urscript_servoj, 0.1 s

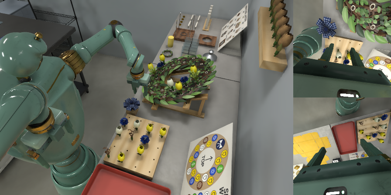R joints 133 42 -80 116 -99 136 -148, 307 -164 432, 0 0 -100, 0 100 0, 110. L joints 123 77 -115 130 123 -101 -6, 371 332 198, 9 0 -100, 100 1 9, 52. Torso joints 359. Base. Camera 662 -338 971, -24 62 -75, 94 35 -1
servoj([2.3213, 0.7358, -1.3880, 2.0301, -1.7299, 2.3753, -2.5801]) # right
rq_move(0) # right
servoj([2.1473, 1.3357, -2.0087, 2.2602, 2.1478, -1.7687, -0.1093]) # left
rq_move(134) # left
set_torso([0.359])
set_base([0.000, 0.000, 0.0000])

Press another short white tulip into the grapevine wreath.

servoj([2.0716, 1.1453, -2.0174, 2.2042, 2.1535, -1.6831, -0.0349]) # left
set_base([0.000, 0.000, -0.0004])
